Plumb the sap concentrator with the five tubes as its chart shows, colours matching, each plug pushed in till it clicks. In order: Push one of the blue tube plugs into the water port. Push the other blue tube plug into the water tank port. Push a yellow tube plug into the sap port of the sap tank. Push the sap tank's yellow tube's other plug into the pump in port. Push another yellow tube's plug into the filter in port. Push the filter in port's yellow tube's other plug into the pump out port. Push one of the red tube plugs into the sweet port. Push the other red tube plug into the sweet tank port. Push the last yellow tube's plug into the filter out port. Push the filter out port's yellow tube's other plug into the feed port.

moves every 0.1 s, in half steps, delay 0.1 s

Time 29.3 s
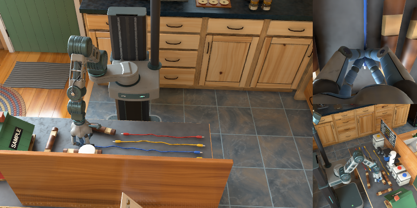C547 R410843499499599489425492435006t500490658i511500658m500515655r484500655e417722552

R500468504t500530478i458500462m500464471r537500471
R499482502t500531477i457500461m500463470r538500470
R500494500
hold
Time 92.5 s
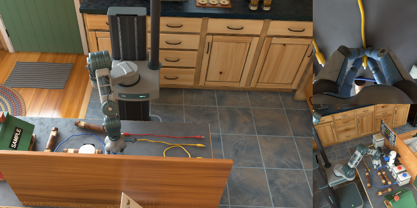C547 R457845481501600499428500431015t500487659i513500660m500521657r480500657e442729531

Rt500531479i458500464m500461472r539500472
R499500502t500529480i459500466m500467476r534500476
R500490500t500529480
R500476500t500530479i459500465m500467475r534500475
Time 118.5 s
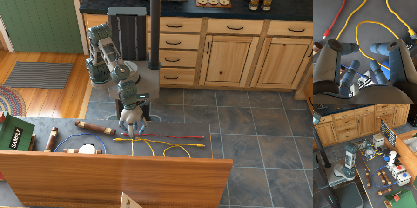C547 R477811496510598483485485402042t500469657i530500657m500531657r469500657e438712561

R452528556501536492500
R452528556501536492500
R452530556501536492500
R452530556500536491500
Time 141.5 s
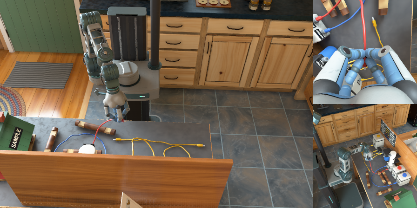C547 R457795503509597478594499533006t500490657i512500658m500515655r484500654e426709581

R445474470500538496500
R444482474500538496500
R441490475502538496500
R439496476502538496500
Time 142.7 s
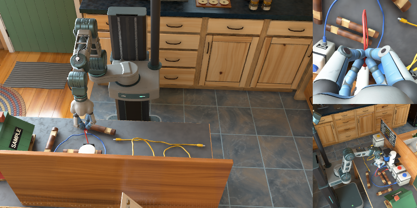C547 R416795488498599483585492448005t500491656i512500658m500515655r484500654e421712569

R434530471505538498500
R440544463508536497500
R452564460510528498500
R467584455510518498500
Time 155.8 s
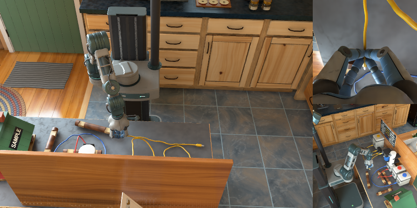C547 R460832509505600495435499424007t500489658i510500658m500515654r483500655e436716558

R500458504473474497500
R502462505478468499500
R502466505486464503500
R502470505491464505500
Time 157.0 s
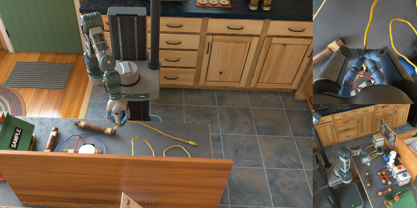C547 R461813511511597477505477403007t500489658i509500658m500515654r483500655e427709580

R505476489495462507500
R506476476497464507500
R509478460498464510500
R513482440500462511500
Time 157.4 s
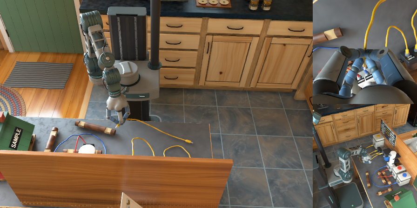C547 R462808508512597477533475409007t500489658i509500658m500515654r483500655e427709578

R514486417500464511500
R516490398502468512500
R518496392506472511500e537532398
R517504396512476512500e542538387
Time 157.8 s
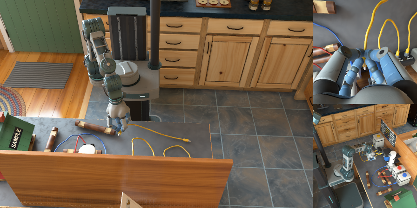C547 R465805490509598481557480420007t500488658i509500657m500515654r483500655e434713560

R509514413517482512500
R508520431522490510500
R504522456522498510500
R500518474517500507500
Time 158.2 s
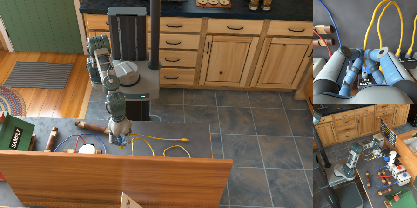C547 R467808474503600497567496425007t500488658i508500657m500515654r483500655e442721538

R501512487511500505500
R500506496
hold
hold
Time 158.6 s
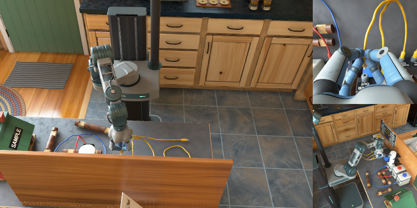C547 R466810471500600504567503425007t500488658i508500657m500515654r483500655e444723534

hold
R500498489502500501500
R501496478504502500500
R501498472504502500500
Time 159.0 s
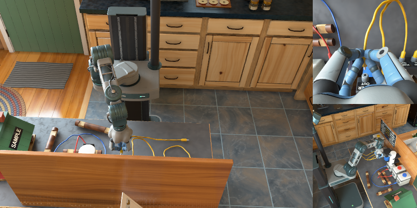C547 R466810470500600504566503425007t500488658i508500657m500515654r483500655e445724531

R500502474
R499504482
R500506485
R498508488
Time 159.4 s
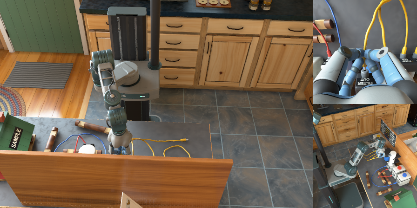C547 R466810465500600506566505425007t500488658i508500657m500515654r483500655e446726527

R500506489
R500502489
R500498489
R500498491
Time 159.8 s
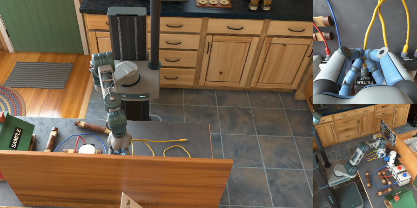C547 R466811463500600506566505425007t500488658i508500657m500515654r483500655e446727525

hold
hold
hold
R500498491
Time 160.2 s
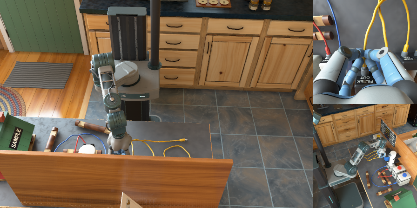C547 R466811463500600507566505425007t500488658i508500657m500515654r483500655e447728525

R500498485
R501498483
R500496480
R501496478
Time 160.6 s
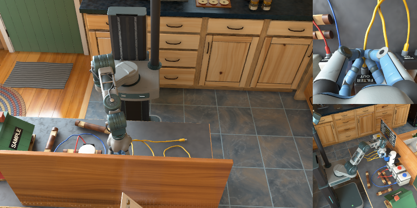C547 R466811461500600508566506425007t500488658i509500657m500515654r483500655e447729523

R500494476
R501494478
R500492480
R501490478
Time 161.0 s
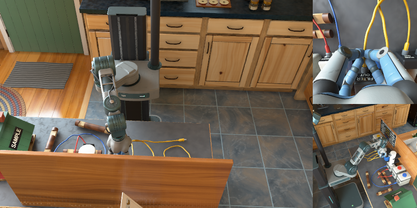C547 R466811460500600509566507425007t500488658i509500657m500515654r483500655e448730522

R501488477
R501492477
R501494478
R500496485
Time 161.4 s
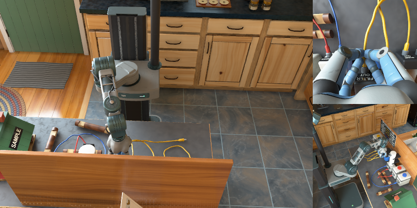C547 R466811460499600509566507425007t500488658i509500657m500515654r483500655e448730521

R501498492
R500498496
R501498498
hold
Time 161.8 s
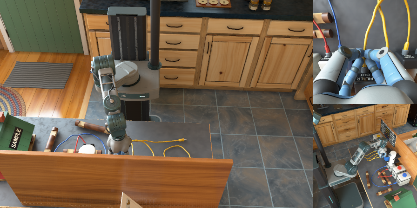C547 R466811460500600507566505425007t500488658i509500657m500515654r483500655e447729523

hold
R501498498t500532477i460500463
Rt500522484i471500475m500475482r527500481
R500498500t500502495i495500493m500494496r508500496
Rt500488499i514500499m500509502r493500502
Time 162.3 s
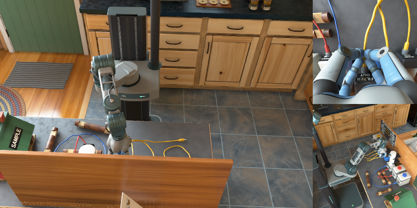C547 R466811460500600506566505425009t500487657i510500657m500515654r483500655e447728523

Rt500486500i517500501m500511503r491500503
Rt500488502m500512504r490500503
Ri508500502m500506502
Ri502500501m500502501r498500501
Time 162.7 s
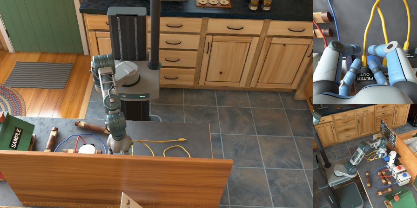C547 R466811460500600506566504425033t500474657i525500657m500526658r474500658e447728524

R498492504t500495500i505500500m500504500r495500500
R500478509
R504462521498496499500
R510448537496490498500r499500500
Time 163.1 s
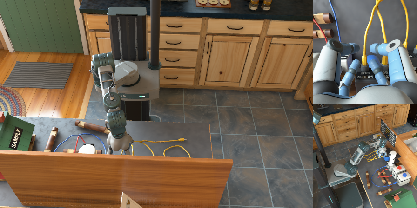C547 R466807462500600505567504426041t500470657i530500657m500530658r470500658e446726526

R517450551492480499500
R527466559490472498500
R534484563488468497500
R537492560488466497500
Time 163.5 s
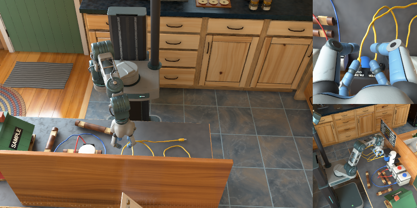C547 R472800474501600498579498439041t500470657i530500657m500530658r469500658e444718540

R542496555488464497500
R546502550490464498500
R553508545490464498500
R557514540491464496500e501502527
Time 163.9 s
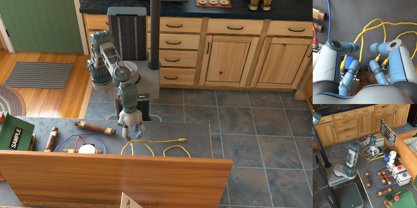C547 R481800484504599490592492462042t500470657i530500657m500530658r469500658e444714551

R558518536493464497500e507506518
R561520535492462499500e514498513
R567524531494462499500e518496508
R565524530494464499500
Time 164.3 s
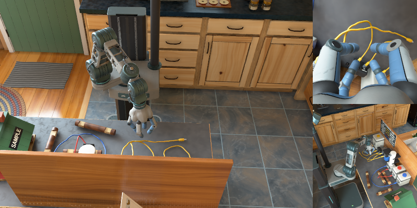C547 R497805492509599486599490492042t500470657i530500657m500530658r469500658e447714553

R563524531494464499500
R565524530492464499500
R567526531493464497500
R565524530493462497500
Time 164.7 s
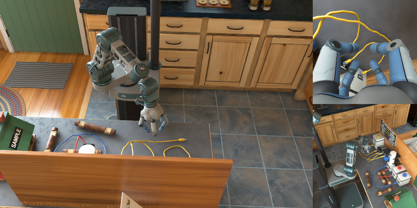C547 R509810498513598484598489516042t500470657i530500657m500530658r470500658e452715553

R563524530492462499500
R565524530492464499500
R565524530494464499500
R565524532494462499500
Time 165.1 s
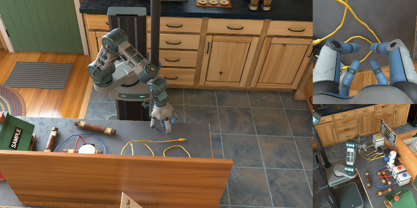C547 R523815505519597483590490542042t500470657i530500657m500530658r470500658e459717552

R565524530493462497500
R565524530493464497500
R563524530492466499500e538516499
R560522528492466499500e538520499
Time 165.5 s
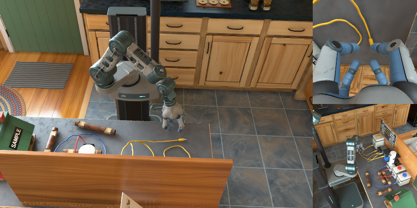C547 R537820511524596484575492565042t500470657i530500657m500530658r470500658e467719551

R551518524494470498500e529516497
R536514518496478498500
R520508509496488498500
hold
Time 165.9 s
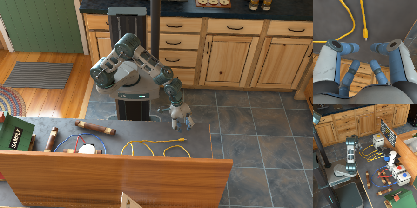C547 R545823515527595484563495577042t500470657i530500657m500530658r470500658e473722551

hold
R500500500
hold
R500502500502500501500t500503500i497500500m500497500r503500500
R497508497504500506500t500505498i490500496m500490496r510500496
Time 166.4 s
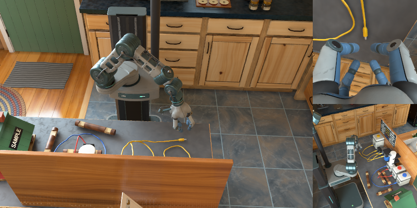C547 R545823515527595484563495577041t500470657i530500657m500530658r470500658e473722551

R492518492506500511500t500502500i498500500m500498500r502500500
R490530489510498517500t500507497i489500495m500488495r512500495
R487540486512498523500t500499502i503500502m500503502r497500502
R486548483515498526500t500503499i494500498m500494498r507500498
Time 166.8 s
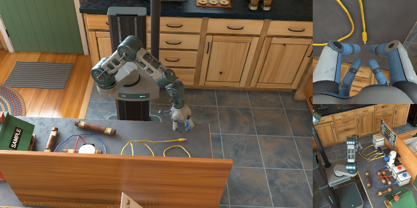C547 R543828513518598490563496578026t500476655i522500655m500521655r478500655e479725546

R485550485515498526500t500497502i506500503m500507503r494500503
R486554487510498522500
R487554490506498516500m500506502r494500502
R492548494
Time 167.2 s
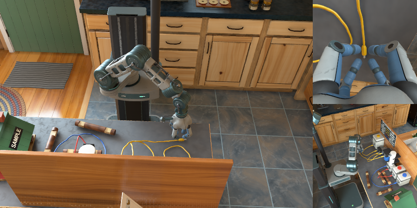C547 R540839511501600499562500578034t500473657i526500657m500526657r474500657e488733539

R494536498
R496520500500500500500
hold
hold
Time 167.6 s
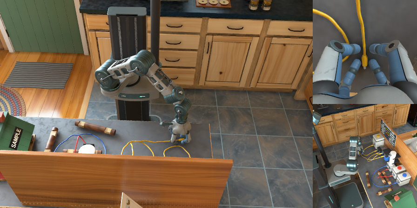C547 R539845510499600500562500579036t500473658i527500658m500528658r473500658e490735537

Rt500505500i495500500m500494500r505500500
hold
R500500500t500505500i495500500m500494500r506500500
Rt500505500i495500500m500494500r506500500
Rt500505500i495500500m500494500r506500500
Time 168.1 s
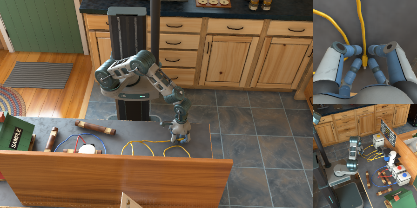C547 R539845510499600500562500579024t500478658i522500658m500522658r478500658e490735537

Rt500505500i495500500m500500499r500500499
Rt500505500i494500500
Rt500505500i494500500r500500499
Rt500506500i494500500
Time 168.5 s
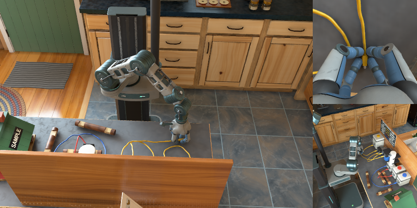C547 R538845510499600500562500579018t500485658i516500658m500522658r478500658e490735537

Rt500506500i494500500
Rt500507499i493500499
Rt500502498i491500498
Ri490500498
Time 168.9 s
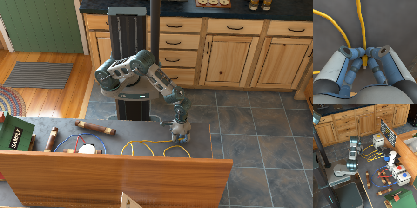C547 R538845510499600500562500579016t500487660i514500660m500522657r478500658e490735537

Rt500511495i486500493m500491497r510500496
Rt500523488i470500479m500474486r527500485
Rt500532479i457500463m500462473r539500472
R500500500t500532478i457500463m500465474
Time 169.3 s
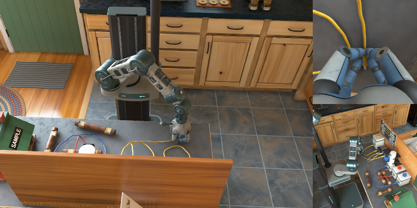C547 R538845510499600500562500579009t500488659i511500659m500516655r483500656e490735537

R500490500t500529480i460500467m500469478r532500477
R500476500t500530479i460500466m500469477r533500476
R500468500t500531479i459500465m500468476r534500475
R500468500t500531478i458500464m500467475r535500474
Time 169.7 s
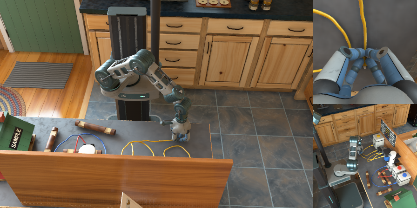C547 R539842510499600500562500579008t500488658i511500659m500515655r484500655e488733538

R500480500t500532477i457500462m500466474r536500473
Ri457500461m500465473r536500472
Rt500533476i456500460m500464472r537500471
hold
hold
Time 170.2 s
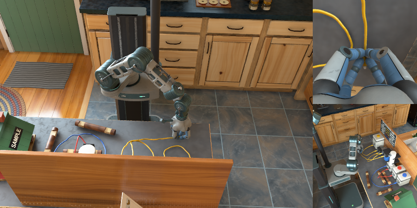C547 R538838510499600500562500579008t500488658i511500659m500515655r484500655e487732539

R496494500498502495500
R488486502496506489500
R476476500492510483500
R464468502490514478500
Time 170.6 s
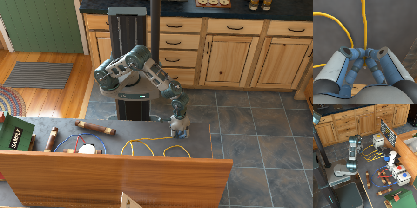C547 R535835510508600496566498575008t500488658i511500659m500515655r484500655e482728541

R449460502488522477500e416466544
R434452502491528481500
R422450503496532485500
R416452503500536491500
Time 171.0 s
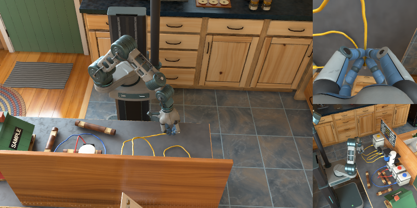C547 R521825510519597487580492560008t500489658i511500659m500515655r484500655e463720551

R412452501501538494500
R410450501502536496500
R410452501502536496500
R411452499503538497500
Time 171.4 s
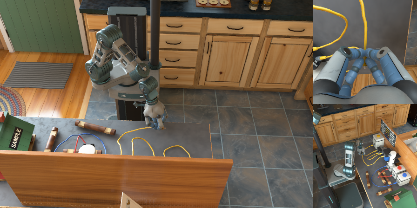C547 R505816510519597482591489540007t500489658i511500659m500515655r484500655e447713561

R413452495503538497500
R413450489503536497500
R416452483503536499500
R418452478503538499500
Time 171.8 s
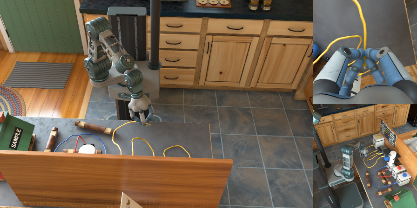C547 R486806508516596479598486514007t500489658i511500659m500515655r484500655e434710571

R421450470504538500500
R422450464504538500500
R422450458504538500500
R425450452506536502500
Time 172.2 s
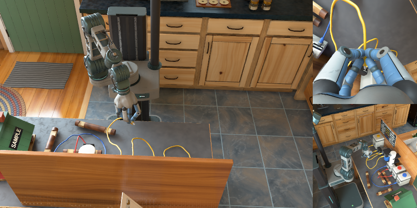C547 R467794500511597478597485482007t500490658i512500659m500515655r484500655e429709576

R426450449506536502500
R430452446506538502500
R428452445506538502500
R428452445504538502500
